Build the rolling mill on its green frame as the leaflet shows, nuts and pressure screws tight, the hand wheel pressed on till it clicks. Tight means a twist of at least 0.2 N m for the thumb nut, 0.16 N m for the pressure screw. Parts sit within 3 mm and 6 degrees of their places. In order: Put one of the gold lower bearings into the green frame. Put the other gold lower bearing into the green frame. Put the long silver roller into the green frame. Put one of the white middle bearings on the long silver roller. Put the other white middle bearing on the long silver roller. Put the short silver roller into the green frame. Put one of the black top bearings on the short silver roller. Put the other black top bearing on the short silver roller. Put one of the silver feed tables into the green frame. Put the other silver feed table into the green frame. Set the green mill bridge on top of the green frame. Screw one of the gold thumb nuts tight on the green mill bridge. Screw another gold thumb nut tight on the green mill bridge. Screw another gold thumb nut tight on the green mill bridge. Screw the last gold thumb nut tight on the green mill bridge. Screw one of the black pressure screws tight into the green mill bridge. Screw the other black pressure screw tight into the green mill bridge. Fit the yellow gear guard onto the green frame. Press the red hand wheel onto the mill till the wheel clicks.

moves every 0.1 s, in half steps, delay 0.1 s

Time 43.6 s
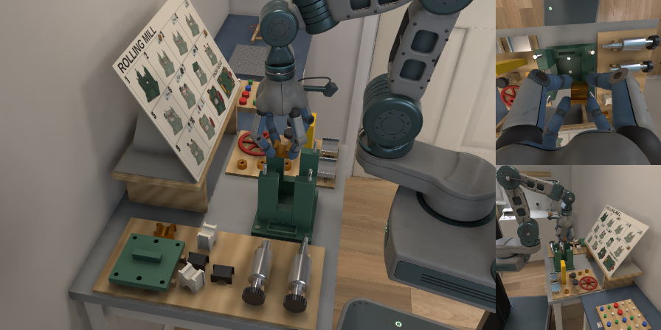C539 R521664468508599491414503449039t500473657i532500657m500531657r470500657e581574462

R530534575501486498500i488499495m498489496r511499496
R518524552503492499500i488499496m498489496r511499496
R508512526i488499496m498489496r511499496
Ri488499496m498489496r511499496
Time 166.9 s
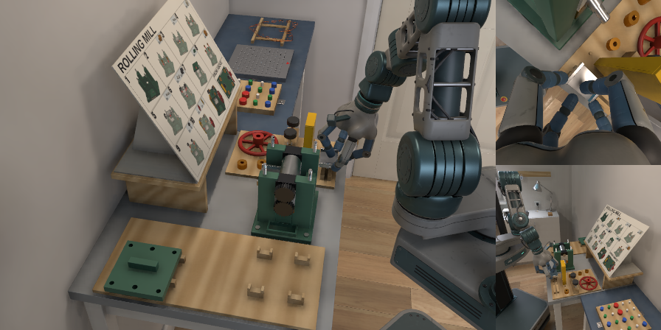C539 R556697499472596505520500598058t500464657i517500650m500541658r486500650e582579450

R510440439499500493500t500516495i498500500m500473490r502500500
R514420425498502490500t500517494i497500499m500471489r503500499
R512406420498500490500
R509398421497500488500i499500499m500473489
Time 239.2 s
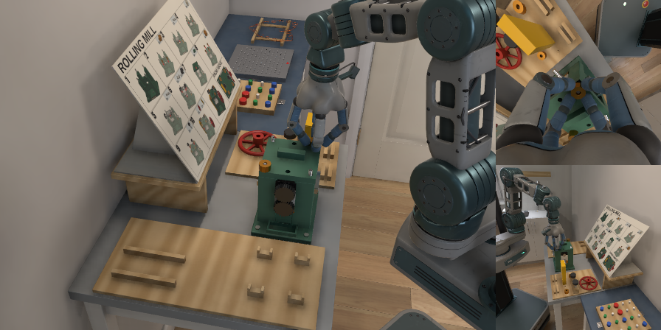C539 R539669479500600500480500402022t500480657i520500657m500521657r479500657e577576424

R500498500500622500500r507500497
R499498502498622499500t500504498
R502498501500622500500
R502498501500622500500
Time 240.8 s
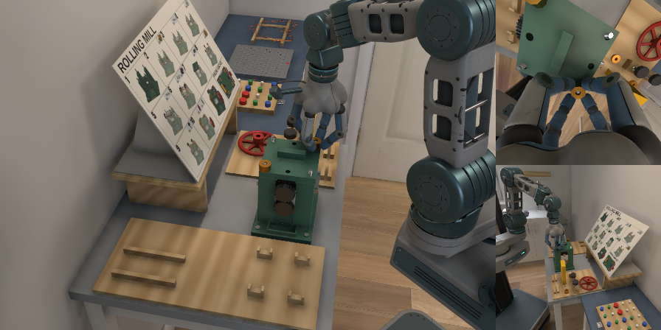C539 R539669479500600500561500579022t500480657i520500657m500520657r480500657e577576425

R502500501500622500500
R502498501499622502500e499504497
R502498501500622500500
R502498501502622501500t500502499i497500499m500497499r504500498
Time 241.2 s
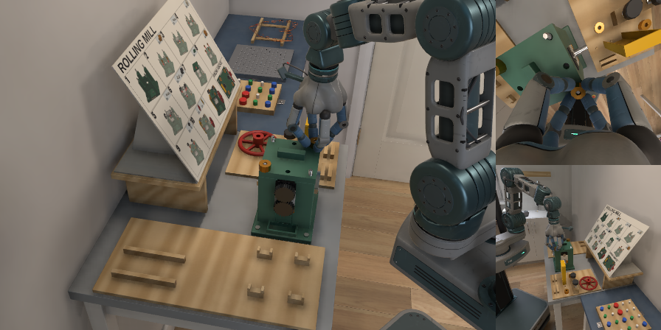C539 R539669479500600500600500502022t500480657i520500657m500520657r480500657e577576425

R499500502500622500500t500501500i500500501m500501500r501500500
R500500500500570500500t500498500i502500500m500502500r498500500
R500500500500474500500i502500500m500502500
R500500500500404500500
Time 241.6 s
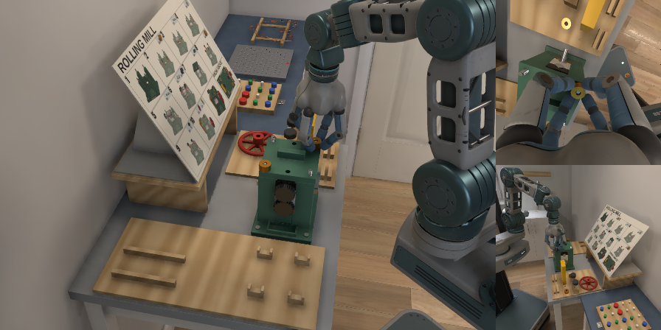C539 R539669479500600500583500444025t500478657i521500657m500522657r478500657e577576425

R500500500500380500500t500499500e499504497
R500500500500376500500
R500500500500376500500
R502500501500378500500i501500500r499500500
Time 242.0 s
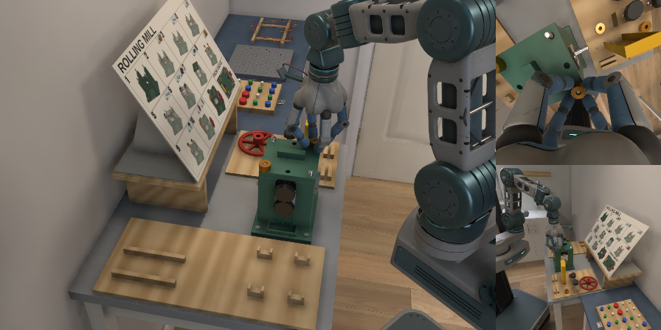C539 R539669479500600500596500527027t500477657i522500657m500523657r477500657e577576425

R502500501500378500500m500501500
R500498500500378500500i501500500r499500500
R499500502500378500500t500499500i501500500e498504499
R500500500500378500500m500501500r499500500
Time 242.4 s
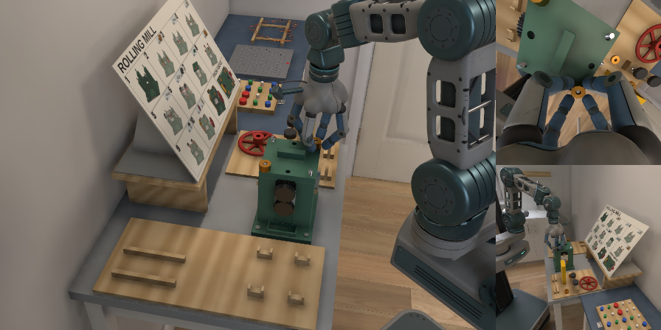C539 R539669479500600500539500592028t500477657i523500657m500523657r476500657e577576425

R501500498500378500500
R500500500500378500500
R499500502500378500500
R500500500500378500500
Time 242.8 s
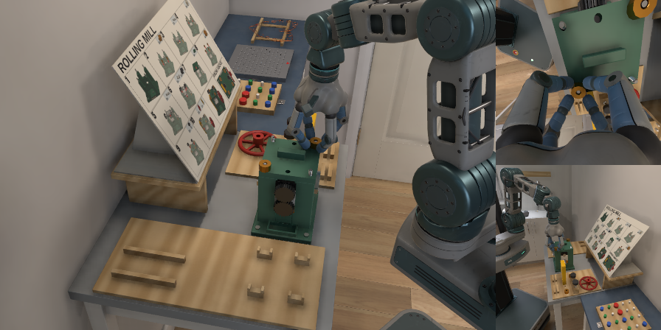C539 R539669479500600500453500588029t500476657i524500657m500524657r476500657e577576424

R500500500501378498500i501500500e499504497
R500500500501378498500
R500498500500378500500
R500500500500378500500
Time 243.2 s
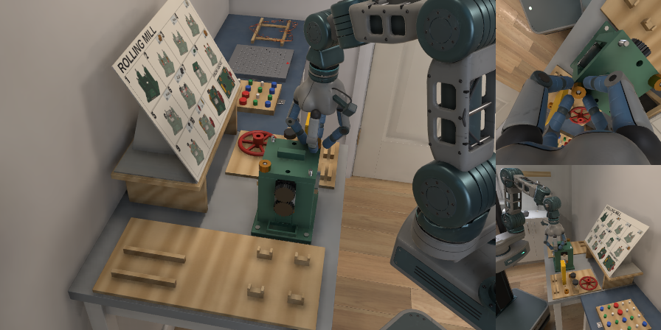C539 R539669479500600500402500518029t500476657i525500657m500524657r476500657e577576424

R500500500500378500500
R500500500500378500500
R500500500500378500500e499504497
R500500500500378500500
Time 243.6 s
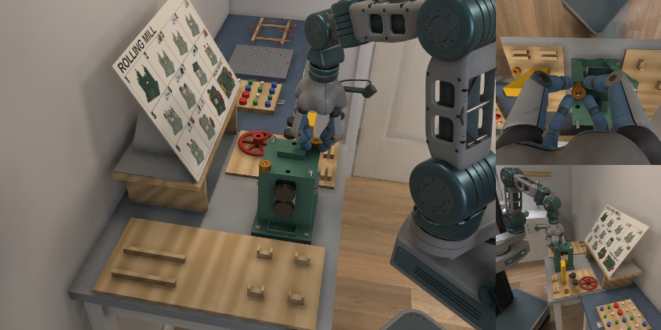C539 R539669479500600500424500435029t500476657i525500657m500524657r476500657e577576425

R501500498502378501500
R500500500502378501500t500504500i496500500m500496500r505500500
R500500500501378498500
R500498500501404498500i496500500m500496500
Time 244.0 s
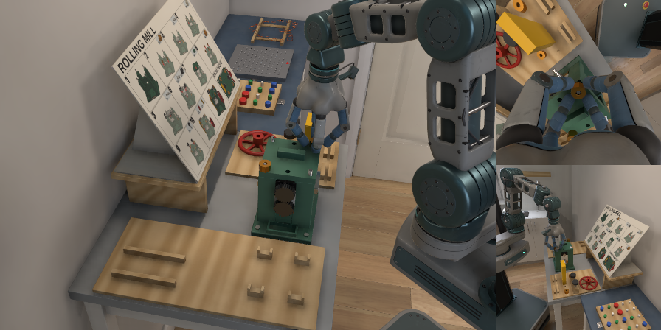C539 R539669479500600500504500400026t500478657i523500657m500523657r478500657e577576424

R502500501500452500500t500499500i495500500m500496500r499500500
R502500501i498500500m500501500r499500500
Rt500503499i496500498m500496498r506500498
Ri496500497m500495497r508500497
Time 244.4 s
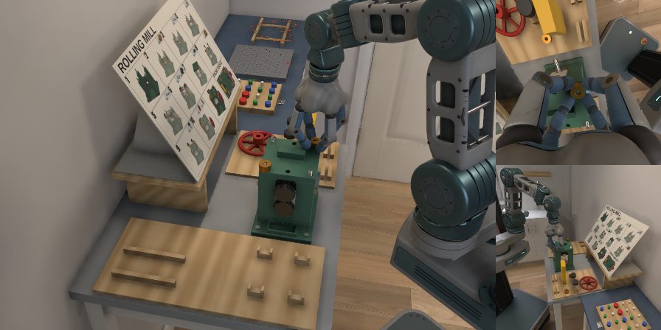C539 R539669479500600500536500407024t500478657i520500658m500521658r478500658e577576425

R500500500500508500500
R500500500500550500500r506500498
R500500500500594500500
R500500500500618500500t500503499i495500498m500495498
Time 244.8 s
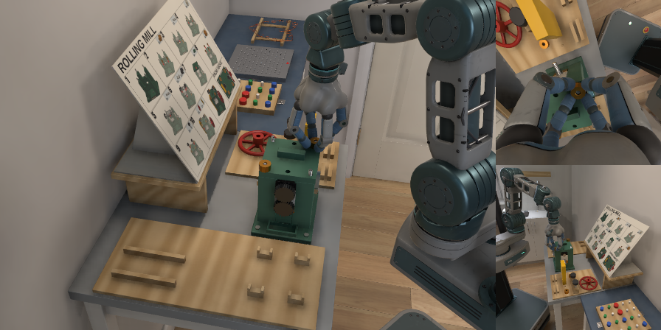C539 R539669479500600500522500402022t500479657i520500657m500520657r479500657e577576425

R499500502500622500500i494500498m500494498r507500497
R499500502500622500500t500504498i493500497m500493497r508500496
R501500503500622500500
R502500501500624500500
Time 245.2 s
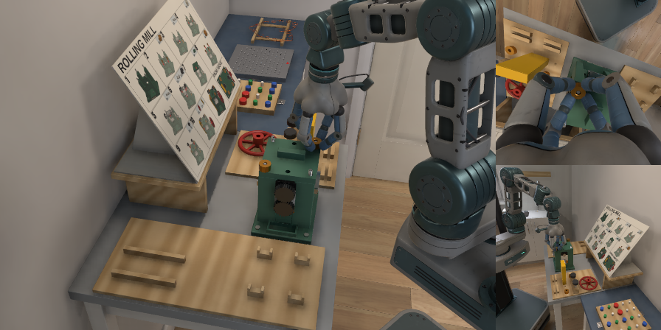C539 R539669479500600500431500428021t500480657i520500657m500520657r480500657e577576425

R502500501500624500500
R501500503500622500500
R501498503499622502500e500508500
R501498503499622502500
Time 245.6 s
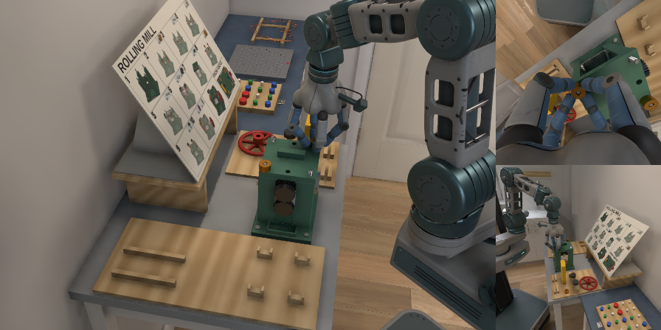C539 R538669479500600501400500509021t500480657i520500657m500520657r480500657e577576425

R502500501500622500500
R501500503498624499500
R502498501500624500500
R502500501500622500500
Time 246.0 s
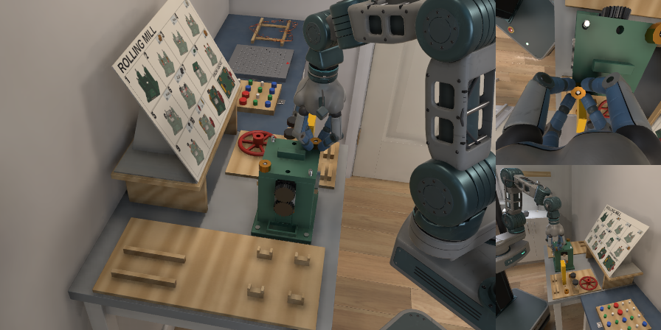C539 R538669479500600500445500584021t500480657i520500657m500520657r480500657e577576425

R502500501500622500500
R502500501499622502500
R502500501500622500500m501494498
R502498501500622500500m501494498
